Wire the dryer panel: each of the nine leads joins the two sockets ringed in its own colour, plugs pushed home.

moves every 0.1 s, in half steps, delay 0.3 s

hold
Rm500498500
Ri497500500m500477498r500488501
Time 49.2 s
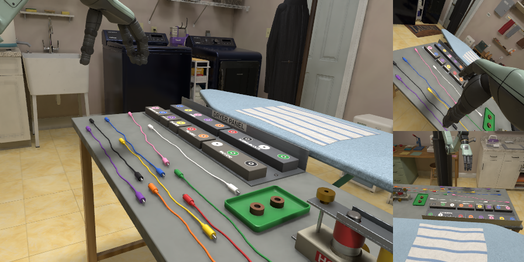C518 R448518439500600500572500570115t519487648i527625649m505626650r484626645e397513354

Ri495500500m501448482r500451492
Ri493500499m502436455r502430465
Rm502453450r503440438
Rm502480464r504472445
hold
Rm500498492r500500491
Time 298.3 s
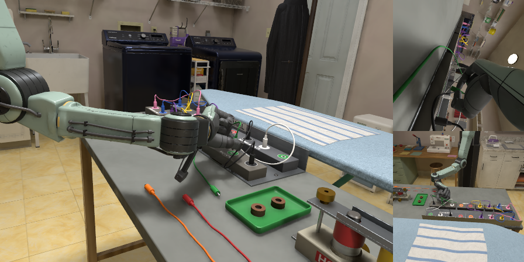C518 R530565434585535540465481592000t524541629i525565631m508555576r487552567e411535397

hold
hold
hold
R499502506486498495500
R497504510475498491500
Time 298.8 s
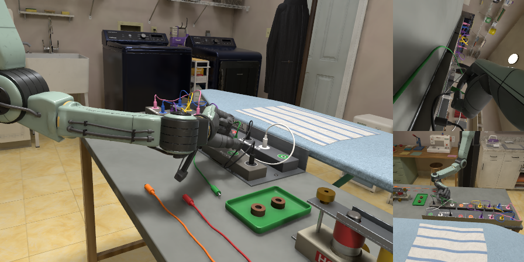C518 R530565434585535540465481592000t523541629i525565631m508555575r487552567e411535397

R497502510475500491500
R499504506479500493500t500511495i502489494m500500501
R500508503t500509496i502490495
R498512501
R500512500
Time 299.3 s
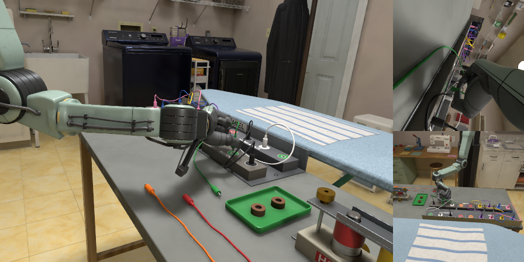C518 R530566435586536535464495593000t523541629i525565631m508555575r487552567e409536398

R500510500
R500510500
R497510500t501511495i502488493
Rt502513494i503487492
Rt502515493i503485491
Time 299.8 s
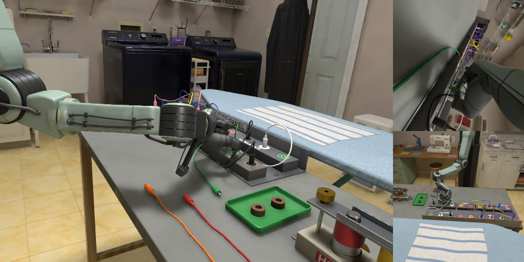C518 R530568436587537534463500593000t522541629i525565632m508555576r487552567e408536399

R502506499t503516492i504484490
Rt503518491i504482489
Rt504522488i505479485
R500504497506500501500t505528482i507473479
R500506497511500501500t505529481i507472478
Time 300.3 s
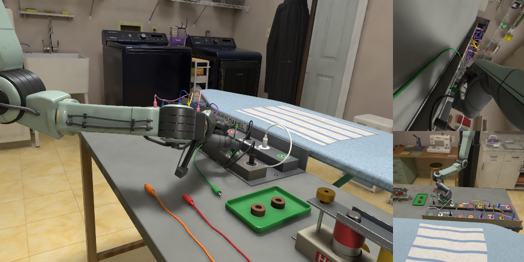C518 R530569436587537534463500593000t521541629i525565632m508555576r487552567e408536399

R500506497511500501500
R500508497507500502500
R500514500504500502500
R500520500
R500524500
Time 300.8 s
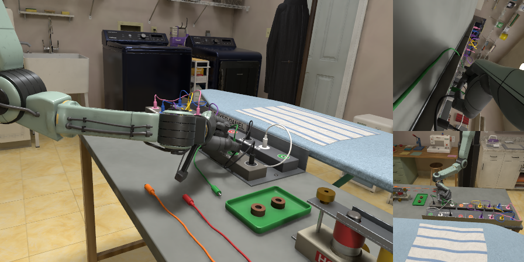C518 R530569435586535536464494593000t522542629i525565632m508555576r487552567e409536398

R500524500t505530481i507471477
R500528500
R500532500
R501532502
hold
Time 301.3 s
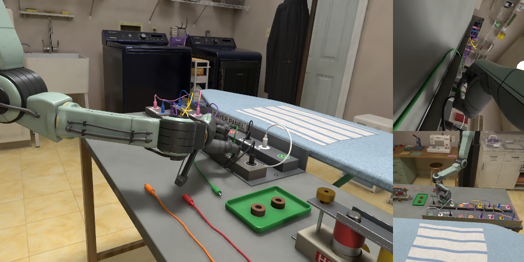C518 R530570435586534537463492593000t520542629i524566632m508555576r487552567e410536398

hold
R501526502
R501524502
R501514502
R501502502
R501498502
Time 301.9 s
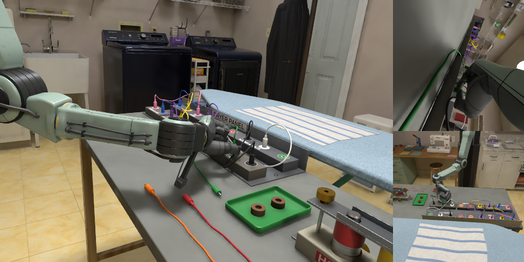C518 R530571435586534537464492593000t518543628i524566633m508555576r487552567e410536398

R501496502
R500496500
Rt508528482i507471477
Rt507528482
R500496500t507529481i507470476
Ri507471476
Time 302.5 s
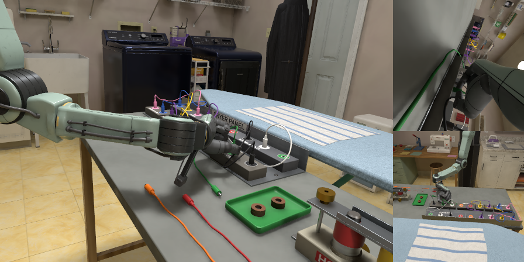C518 R530571435586535537464492593000t519543629i525565633m508555576r487552567e409536398

R500502500t506520489i505481485m500499503r500499503
R500504500t504499497i500504495m500498509r500498506
R500506500t503485501i498520498m500498511r500497511
Rt503485500i497523499r500498509
Rt501484502i498519501m500500506r500499506
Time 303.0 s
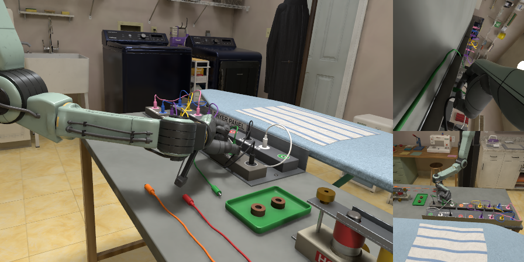C518 R530571435586535537464492593000t519542629i524566632m508554577r487551569e409536398

Rt500493500i499506500
R492496496
R480490490
R465480484498504504500
R454474480496510511500
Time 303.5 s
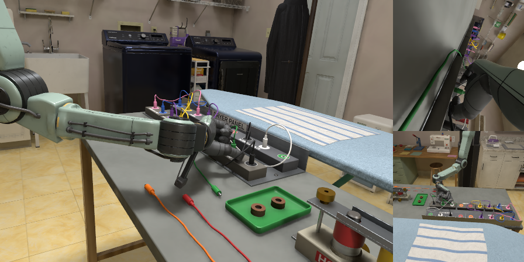C518 R530572435586535537464492593026t522525629i522589630m508552590r487548579e409536398

R461474482492518522500
R473480485490526533500
R485488487493532536500
R493494488494536538500
R496498488497538538500
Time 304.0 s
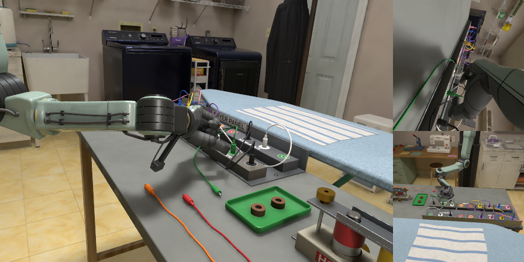C518 R520566430584547526474493596026t522525629i522588630m508552590r487548579e398539399

R497498490501542537500
R497500490503544536500
R499500488504548535500
R499502486507550532500
R499502486512552531500
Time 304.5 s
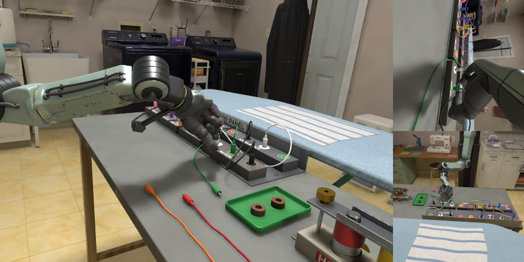C518 R517566425566575496513494599026t522525629i522588630m508552590r487548579e395539401

R498502484515556529500
R498502484516560528500
R497504482518562524500
R497504482520562520500
R495504481522564518500
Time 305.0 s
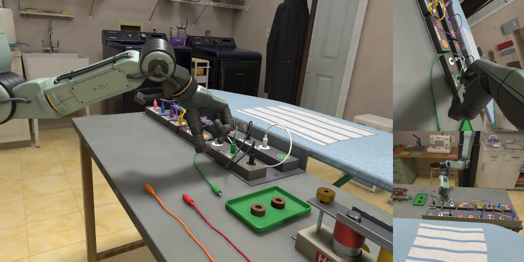C518 R516568420533592480561495579026t522525629i522588630m508552590r487548579e399539402

R497502480524568514500
R497502480524570512500
R494504479525570509500
R494504479525570503500
R492504481523570500500
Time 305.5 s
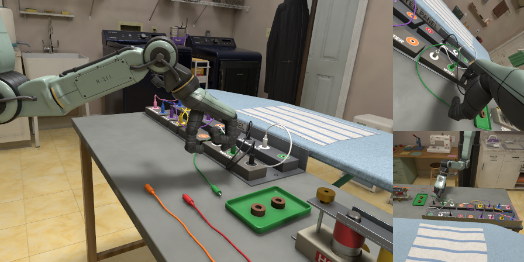C518 R513569415506599489596498528026t522525629i522588630m508552590r487548579e401538403

R492504481522570498500
R492506481521568494500
R492506483519566492500
R492506483517566492500
R494506482515568491500
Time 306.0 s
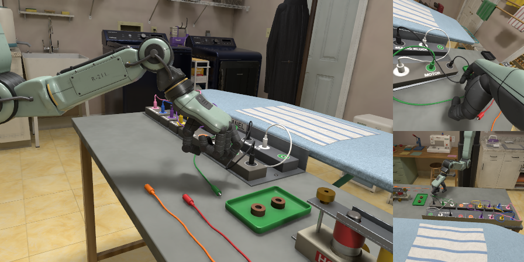C518 R512570410504599510593500462026t522525629i522588630m508552590r487548579e398539404

R493508485511568489500
R493508485509568488500
R493508485509568488500
R493510485507568487500
R495510484506570488500
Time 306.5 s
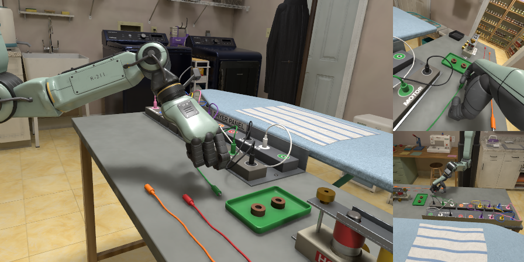C518 R510572406523596516552502414026t522525629i522588630m508552590r487548579e396539405

R495510484503570490500
R496510485501568492500
R496512488501558494500
R498510491500544497500
R498506494502530499500
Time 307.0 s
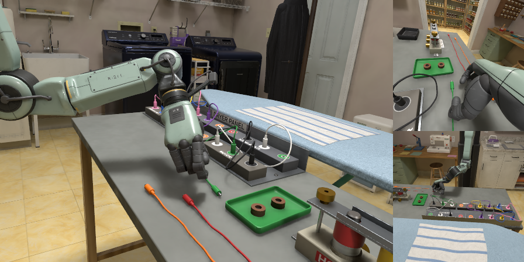C518 R509574400540591500489505401026t522525629i522588630m508552590r487548579e402538408

R499502496500518500500
hold
R500500500501502502500
hold
hold
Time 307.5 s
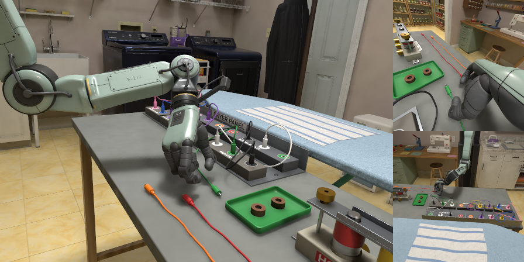C518 R509576398541590486458505409026t522525629i522588630m508552590r487548579e412535411

hold
R509508495497508500500t500502500i500498500
R519518492496520501500t500505500i501495500
R527528492495526504500
R528534491495528504500t500504500i501495500
R521530491495524504500i500495500
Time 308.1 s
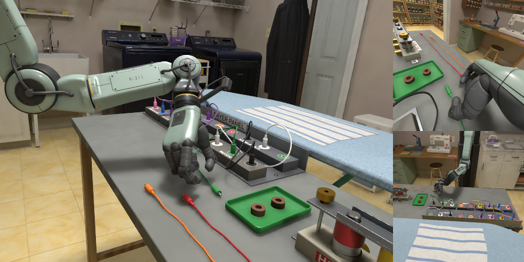C518 R509577397540590485455505411026t522525629i522588630m508552590r487548579e414534412

R511522494497514502500t500502500i500495500
R503512498t500502500i500495500
R499510498t500502501i501496501
Rt500503501i501496501
R500510497t499504501i500496501
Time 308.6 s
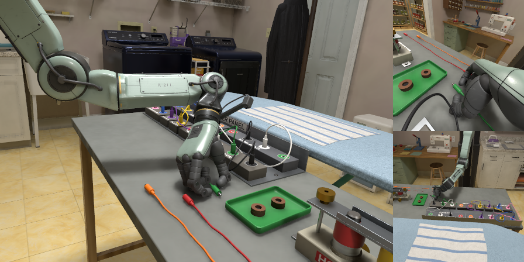C518 R515584395533590473437500422016t522531628i523579630m508552590r487548579e429527415

Rt499504500i500495500
Rt499504500i500495500
Rt499504500i500495500
Rt499504501i500496501
Rt499504501i500496501
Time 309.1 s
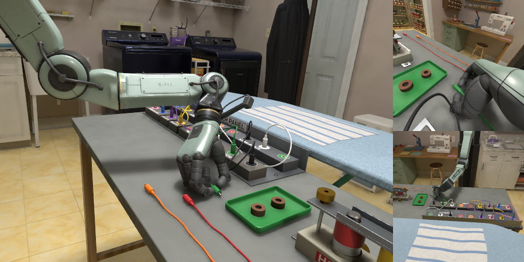C518 R515584394534590473437500422010t523534628i524573630m508552590r487548579e429527415

Rt499500500i500499500
Rt500505498i501495497m500500498r500500498
Rt500509496i502491495m500499496r500500496
Rt500511496i502490495
R497508500500500500500t500510497i501491496m500500496r500500496
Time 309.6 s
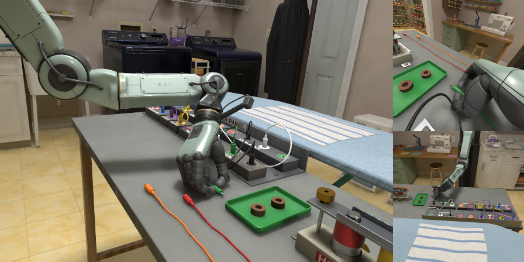C518 R515584394533590473437500423004t523538628i524568630m508552590r487548579e429527415

Ri501491496m500500496r500500497
Rt501510497i502491496m500500496r500500497
Rm500500496r500501497
hold
Rm500500496r500501497
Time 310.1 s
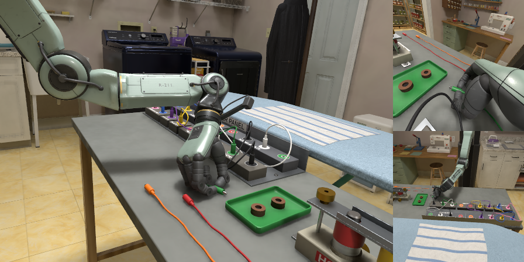C518 R515584394534590473437500423000t523540627i525565629m508552584r487548574e429527415

hold
Rm500501497r500501497
hold
hold
Rm500501499r499501499
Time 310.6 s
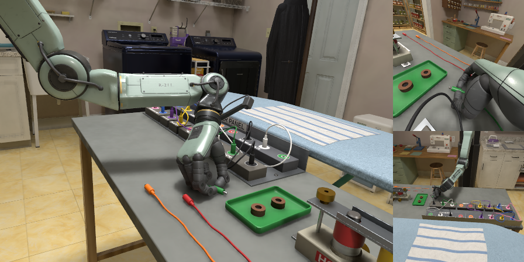C518 R515584394534590473437500423000t523540627i526566630m508552578r487550570e429527415

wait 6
R498506501
R498498501501494502500t501515494i502487492
R500488500501488502500t501516493i502486491
R503468500501480504500t502517493i503484491
R506448505502468506500t502513495i503487493m500501499r500501500
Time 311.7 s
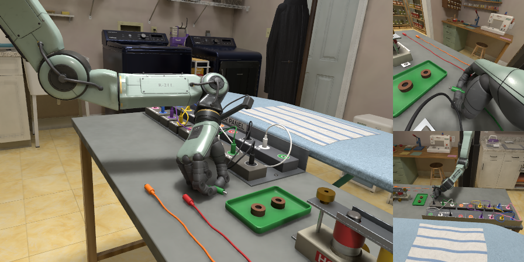C518 R515584395534590473437500422000t523541627i526566630m508554576r486551567e429527415

R512434509506456511500t501508497i502491496r500501499
R517428512507446515500t501509496i502490495
R521432514503440518500t501512494i502488493
R525438516500438520500t502514493i503486491r500500501
R528444516499436521500t502516492i503485490
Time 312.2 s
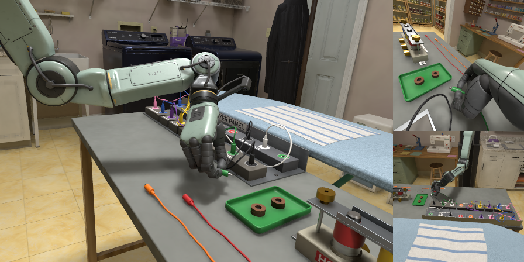C518 R517572396533593487462500407000t522541628i525566631m508555575r486552567e424530413

R528450516497434522500i504484489
R528456519496432524500t502517491
R529462521492430522500
R532468521488428520500
R533474523485426519500
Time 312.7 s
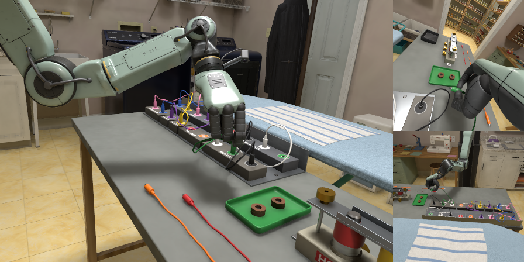C518 R523556402515599502523499403000t522541628i525566631m508555575r486552567e424530412

R533478523483424518500
R531482524479422516500
R531486524477422513500
R532490525478422507500
R531494527477424503500
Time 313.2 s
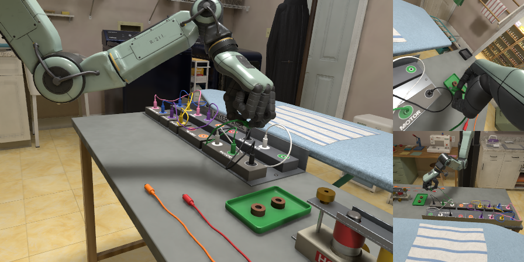C518 R531548407497600492581498441000t522541628i525566631m508555575r486552567e429527412

R528498526477426500500
R527500525476426498500
R527504525478426494500
R526506523480430490500
R524508522481432489500
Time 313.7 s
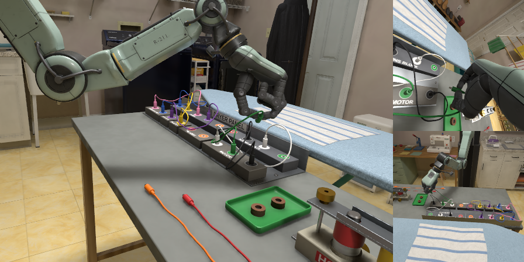C518 R540546413506595469599498510000t522541628i525566631m508555575r486552567e430526411

R524510522483436488500
R523512520486438485500
R520514520489440486500
R519514518491442485500t502518491i503483489
R519516518492444483500
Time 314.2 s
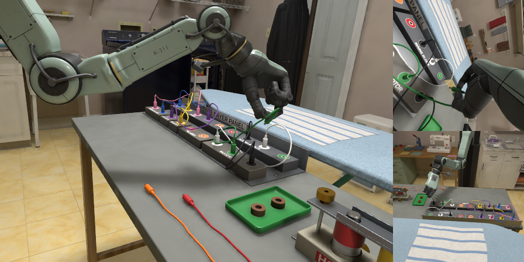C518 R550547420540585465569497573000t522541628i525566631m508555575r486552567e429527407

R519520515495444484500
R519522515497446482500
R519524515499448483500
R518530517499448483500
R518536514501452484500
